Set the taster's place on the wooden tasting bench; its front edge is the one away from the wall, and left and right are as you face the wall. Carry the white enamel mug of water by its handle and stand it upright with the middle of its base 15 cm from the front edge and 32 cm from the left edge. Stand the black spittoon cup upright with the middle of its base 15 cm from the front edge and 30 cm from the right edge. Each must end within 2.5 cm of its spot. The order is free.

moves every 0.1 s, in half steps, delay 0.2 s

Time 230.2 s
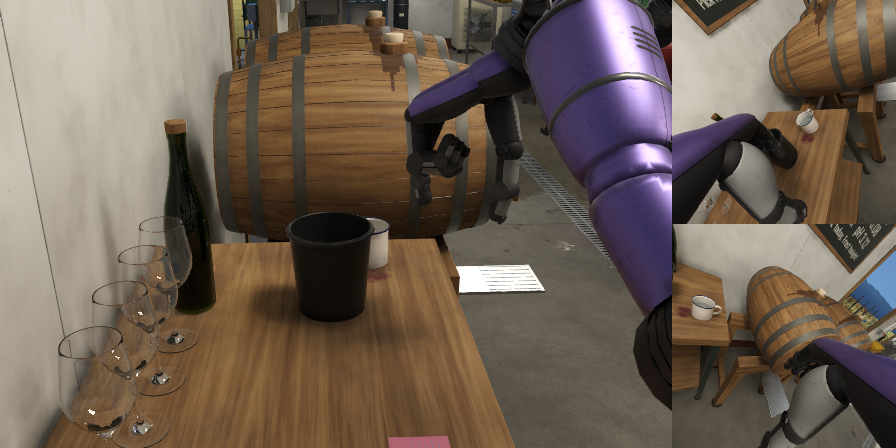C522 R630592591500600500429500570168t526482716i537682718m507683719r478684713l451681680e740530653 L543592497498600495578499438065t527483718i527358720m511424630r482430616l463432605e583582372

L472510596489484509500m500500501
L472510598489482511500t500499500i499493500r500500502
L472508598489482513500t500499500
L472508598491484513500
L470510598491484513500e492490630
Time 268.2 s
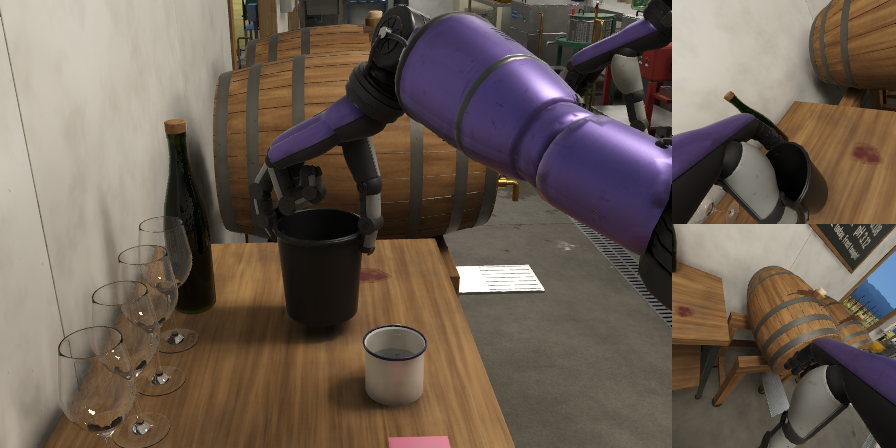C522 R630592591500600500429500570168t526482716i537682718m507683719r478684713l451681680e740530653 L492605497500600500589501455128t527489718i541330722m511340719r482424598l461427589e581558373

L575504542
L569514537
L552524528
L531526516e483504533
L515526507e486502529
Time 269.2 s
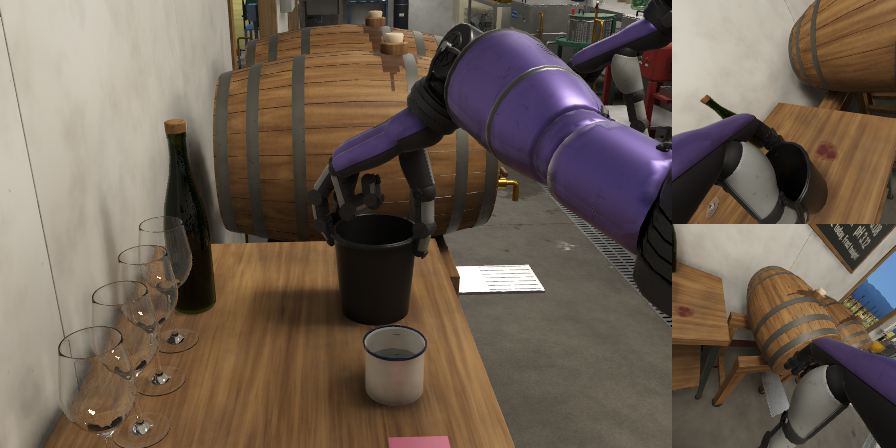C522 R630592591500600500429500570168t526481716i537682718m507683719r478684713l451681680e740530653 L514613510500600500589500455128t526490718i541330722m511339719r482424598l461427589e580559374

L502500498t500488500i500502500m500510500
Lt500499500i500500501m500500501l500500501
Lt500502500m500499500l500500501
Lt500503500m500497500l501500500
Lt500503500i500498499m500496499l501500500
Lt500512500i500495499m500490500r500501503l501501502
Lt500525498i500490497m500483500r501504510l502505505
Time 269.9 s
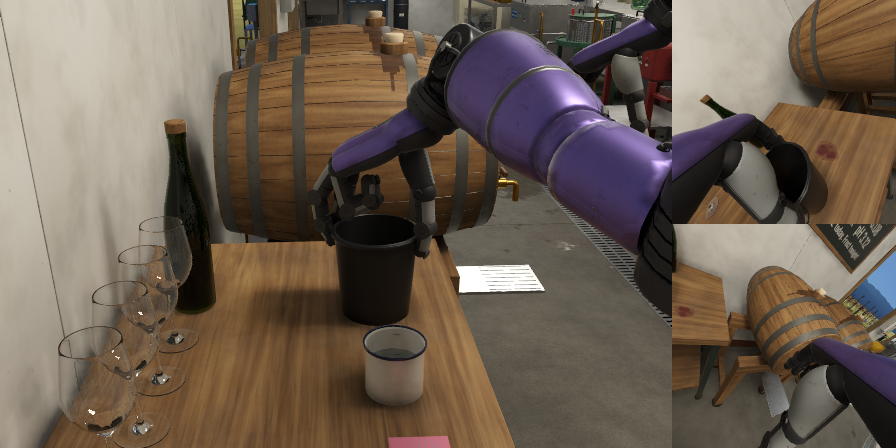C522 R630592591500600500429500570168t526482716i537682718m507683719r478684713l451681680e740530653 L514613510500600500589500455133t526493718i541329722m511338720r482424598l461427590e580559374

Lm500483500r500502506l501502505
Lt501511498i500494498r501505507l502503509
Lt501503499r501503506l501501507
L502492498r501503506l501501507
L502480498i500499500r500500504
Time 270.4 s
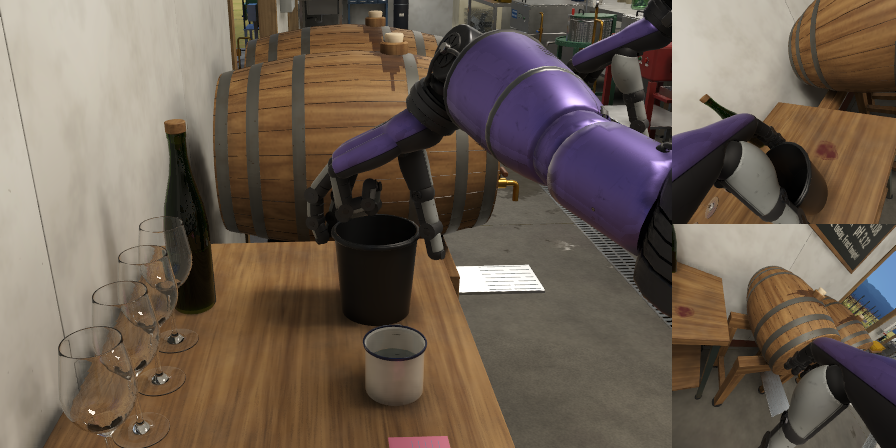C522 R630592591500600500429500570168t526481716i537682718m507683719r478684713l451681680e740530653 L514614510500600500589500455168t526518716i541319719m511317719r483428606l462430596e580559374

L502462498r499500503l501500503
L502440498r499499503
L502420500
L502408498r500499502
Re500514504 L508406499e480476545
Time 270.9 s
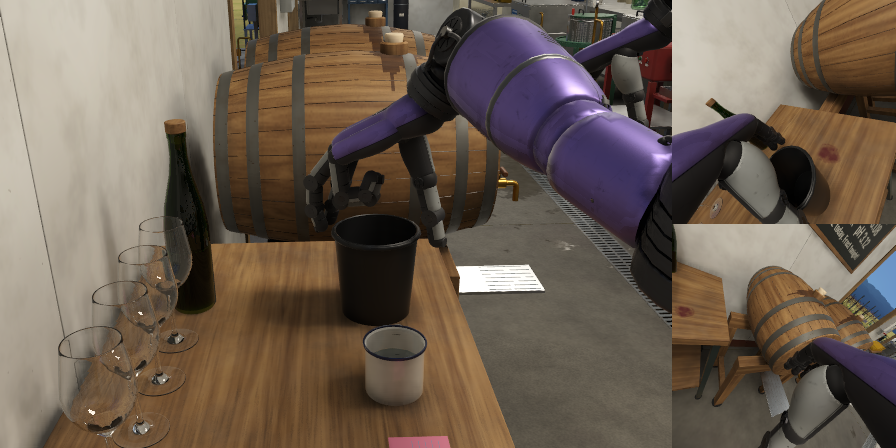C522 R630592591500600500429500570168t526482716i537682718m507683719r478684713l451681680e740530653 L514606510500600501589500455168t527519716i541317718m511317719r483431614l463431604e579558375

L522418500e483478539
L534440501e485480537
L536468499e488490529
L528488498
L514500497
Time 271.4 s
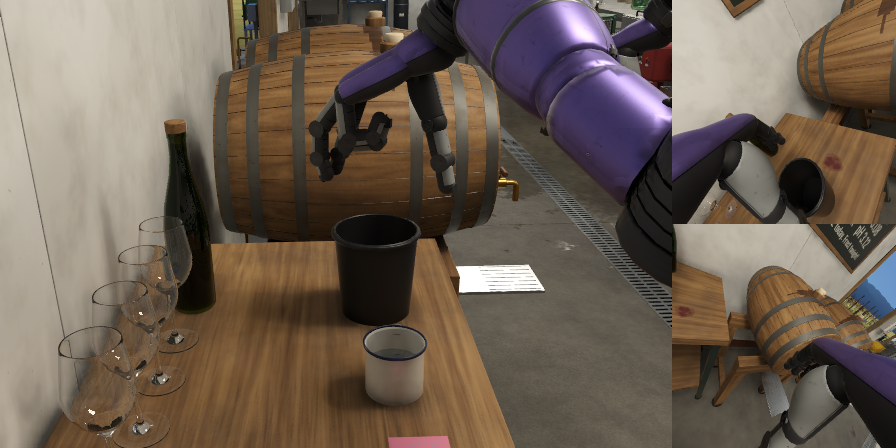C522 R630592591500600500429500570168t526481716i537682718m507683719r478684713l451681680e740530653 L518584510500600501589500455168t527519716i541317718m511317719r483430616l463431604e578552379

L504500498500500498500
hold
hold
hold
hold
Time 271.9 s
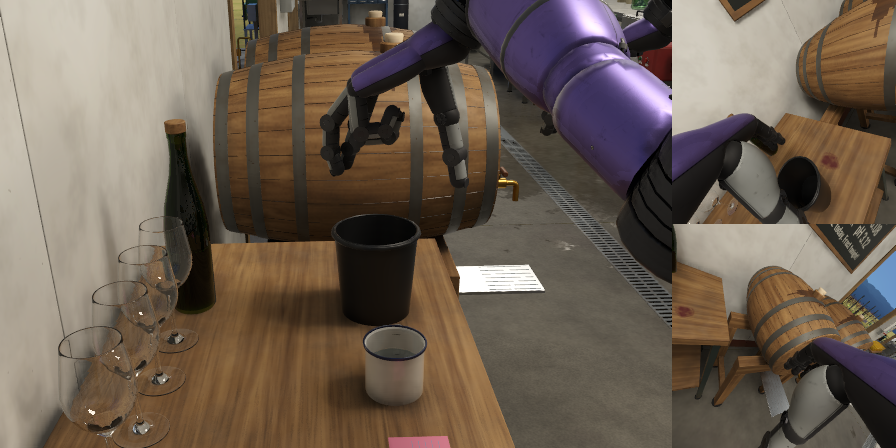C522 R630592591500600500429500570168t526482716i537682718m507683719r478684713l451681680e740530653 L521583510500600501589500455168t527519716i541317718m511317719r483430616l463431604e578552379

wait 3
L502500498
hold
L502498498
hold
hold
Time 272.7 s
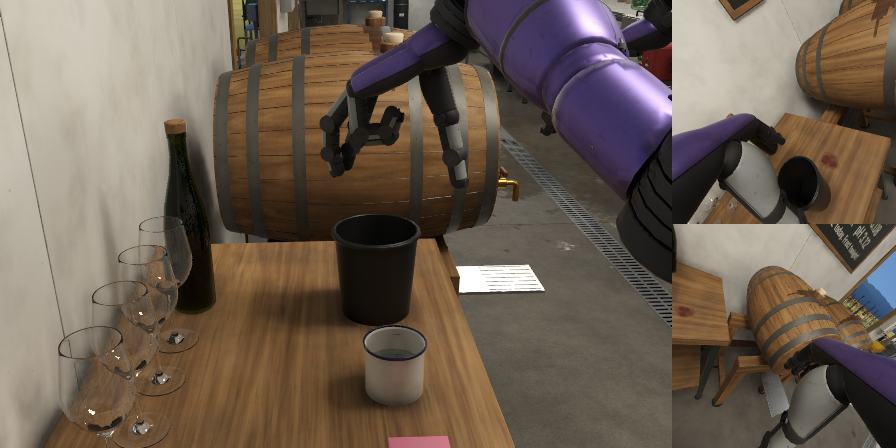C522 R630592591500600500429500570168t526482716i537682718m507683719r478684713l451681680e740530653 L521583510500600501589500455168t527519716i541317718m511317719r483430616l463431604e578552379

hold
hold
hold
hold
hold
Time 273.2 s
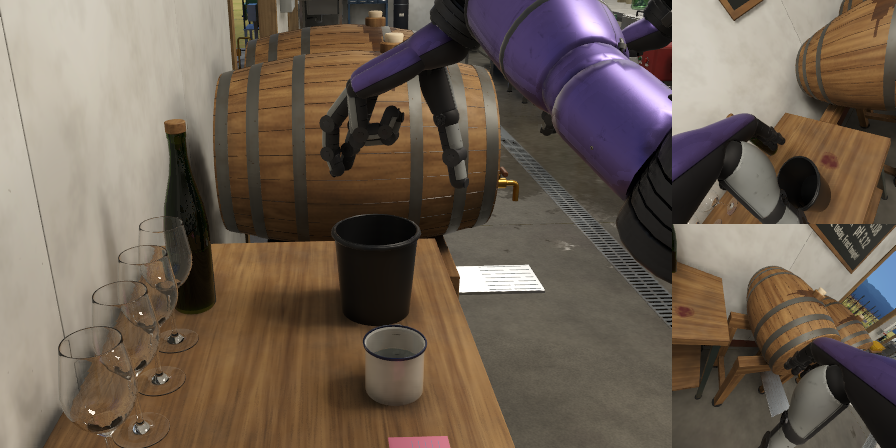C522 R630592591500600500429500570168t526482716i537682718m507683719r478684713l451681680e740530653 L521583510500600501589500455168t527519716i541317718m511317719r483430616l463431604e578552379

hold
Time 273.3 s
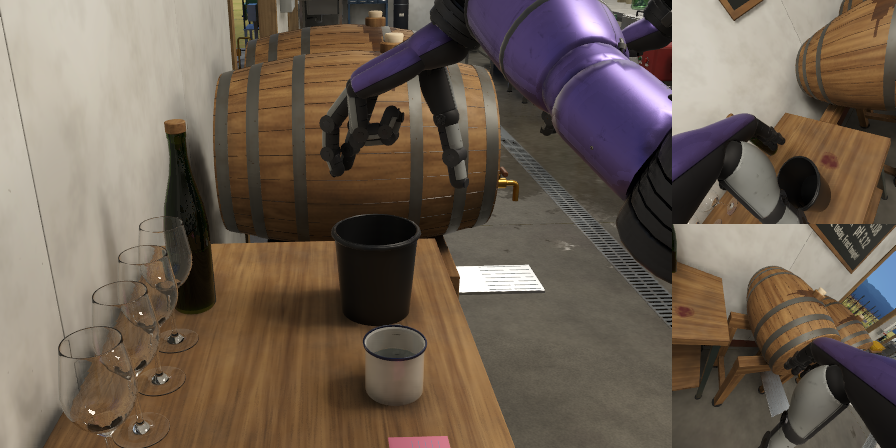C522 R630592591500600500429500570168t526482716i537682718m507683719r478684713l451681680e740530653 L521583510500600501589500455168t527519716i541317718m511317719r483430616l463431604e578552379

hold
hold
hold
hold
hold
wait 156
done
